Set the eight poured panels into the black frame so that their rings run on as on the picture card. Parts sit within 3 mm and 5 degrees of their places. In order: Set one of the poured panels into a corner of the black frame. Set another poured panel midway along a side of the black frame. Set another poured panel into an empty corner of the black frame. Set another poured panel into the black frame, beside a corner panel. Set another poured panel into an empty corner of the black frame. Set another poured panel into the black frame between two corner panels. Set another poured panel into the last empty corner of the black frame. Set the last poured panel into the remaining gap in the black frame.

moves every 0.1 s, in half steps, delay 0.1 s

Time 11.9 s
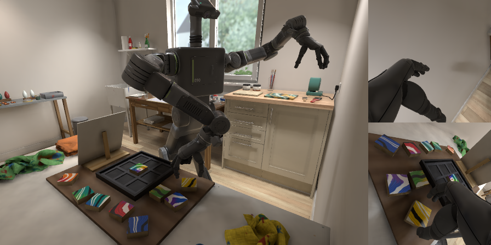C518 R501597403500600500400500504068t515505624i524588626m506588625r490540566l478539560e465505405 L647507485500600499452501588096t515512623i521394624m504394625r487393622l472396602e637486580

hold
hold
R498498499
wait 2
R498510499
R498522499499502502500
R497532501
R499534502
R498530499
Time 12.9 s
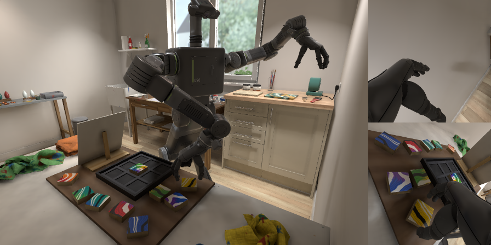C518 R501600402500600500400500504068t515505624i524588626m506588625r490540566l478539560e466508405 L647507485500600499452501588096t515512623i521394624m504394625r487393622l472396602e637486580

R498520499
hold
R497502501
hold
hold
hold
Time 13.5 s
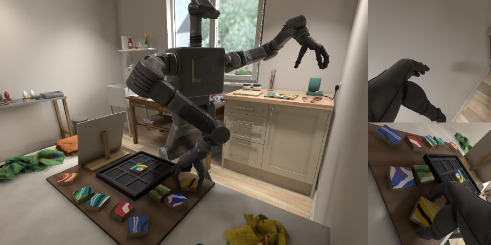C518 R501606403499600500400499504068t515505624i524588626m506588625r490540566l478539560e468511406 L647507485500600499452501588096t515512623i521394624m504394625r487393622l472396602e637486580

Rt500505500i500495500m500495500
Ri500490500
Rt500505500i500496500m500495500
R498500499t500505500i500496500m500495500
Rt500505500i500498500m500495500
Rt500501500i500499500m501500500
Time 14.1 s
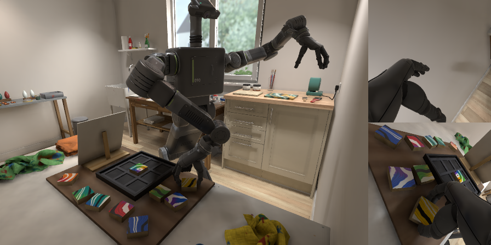C518 R501606403499600500400499504055t515511624i524581626m506581625r490540566l478539560e468511406 L647507485500600499452501588096t515512623i521394624m504394625r487393622l472396602e637486580

Rt501512499i499494499m500495499r500500498l501500499
Rt501524496i499488498m500489497r500500497l501500497
R498492499t502529495i499486498m499486497
R498482499t501524496i499488499m500489498r500500497l501501497
R498468499t501521497r500500497l501501497
R497456501498502499500t501517498i499490499m500491499
R494452506500512500500t501513499i500492499m500493499r500500497l500500498
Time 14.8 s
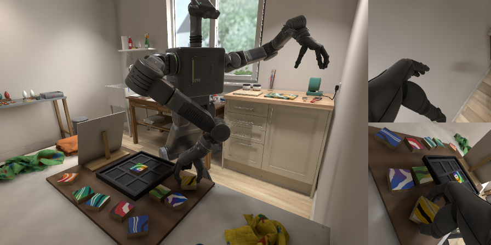C518 R501603403499600500400499504051t515514624i524580626m506580625r490540562l479540556e467509405 L647507485500600499452501588096t515512623i521394624m504394625r487393622l472396602e637486580

R486460510500524500500t501510499i500494499m500495499l500500498
R479474519501540498500t501508499i500495499m500496499r500501497l500500498
R473486525501556498500t501507499i499496499m500497499l500501498
R468496530500566500500i499497500l500501499
R465500531500572500500t501510499i499496500m500496499r500502499
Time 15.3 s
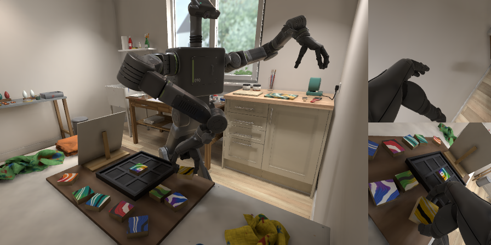C518 R498594406500600500404500530052t515512624i524579625m507579625r490541558l479540552e460505406 L647507485500600499452501588096t515512623i521394624m504394625r487393622l472396602e637486580

R464500533502572501500t501512499i500494500m500495499l500501500
R466500533503572499500t500513499r500501499l500501499
R464500533501572498500e431500520
R464500535501574498500t500512499r499501499e423496526
R466498533500574500500t501511499
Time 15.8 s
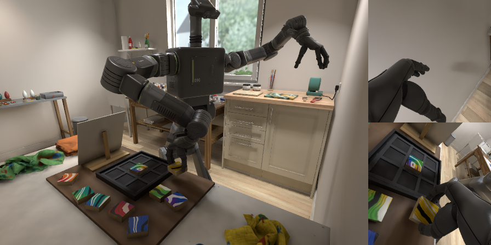C518 R490595414500600500440500580052t515513624i524579626m507580625r490542557l478542551e444507409 L647507485500600499452501588096t515512623i521394624m504394625r487393622l472396602e637486580

R466498533500572500500t501510499
R466500533500572500500i499495499r500500499
R464502533501572498500t501509499m499496499
R466504533501572498500
R466508533501572498500
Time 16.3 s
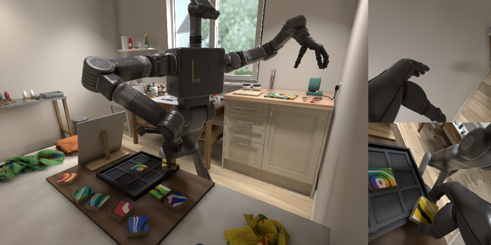C518 R481595423500600500500500600052t515513624i524579625m507580625r490543556l478542551e424507419 L647507485500600499452501588096t515512623i521394624m504394625r487393622l472396602e637486580

R469510532502568501500t501512499i500494500m500495499
R470510528502562501500t501513499
R478506522500550500500
R485504514500534500500
R494502506501518498500t500512499
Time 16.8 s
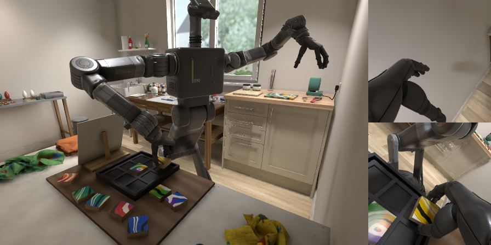C518 R474597430500600500550500586052t515513624i524579626m506580625r490543556l478542551e406507434 L647506485500600499452501588096t515512623i521394624m504394625r487393622l472396602e637486580

R497500501501506498500t500511499
Rt500510499
hold
Ri499495499
hold
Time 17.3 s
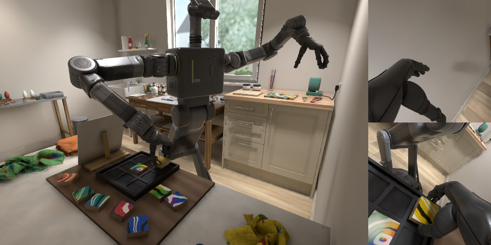C518 R473597431501600500560499580052t515513624i524579626m506580625r490543556l478542551e404506437 L647507485500600499452501588096t515512623i521394624m504394625r487393622l472396602e637486580

hold
hold
R503500499t500511499i500494500
hold
hold
hold
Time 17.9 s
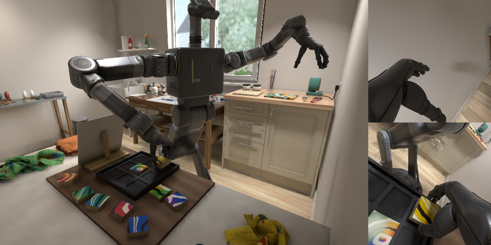C518 R473597431501600500560499580052t515513624i524579625m506580625r490543556l478542551e404507437 L647506485500600499452501588096t515512623i521394624m504394625r487393622l472396602e637486580

R503508497499500502500
R504516495
R504520495501500503500
R503518497t501510499
R503516499i500495499
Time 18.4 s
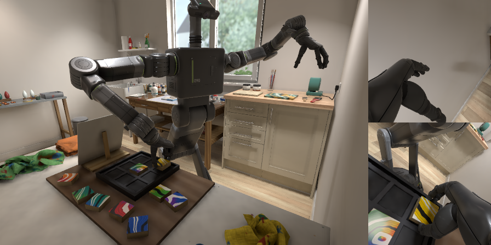C518 R473600431500600500560500580052t515513624i524579626m506580625r490543556l478542551e406507435 L647506485500600499452501588096t515512623i521394624m504394625r487393622l472396602e637486580

R500514500m500496499
R500510500
R501508498
R501504498t501511499i499494500m500495500
Rt501512499
